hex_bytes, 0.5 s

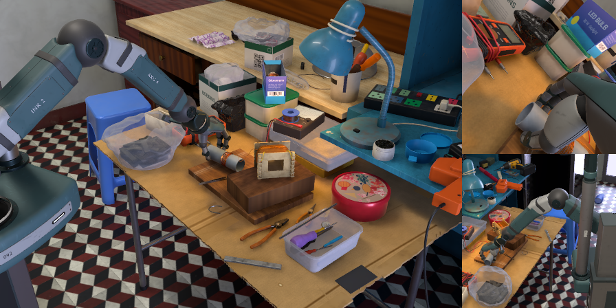R -59 770 1306, 6 100 4, 66 -7 74, 38, tips 15 21 124, 21 73 125, 4 74 125. Camera 1474, -1 51 86, 100 1 0

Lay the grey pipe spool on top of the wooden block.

7E47EC6CF7ED81781AC3C80281C7F28037E97FE8007DD7FE
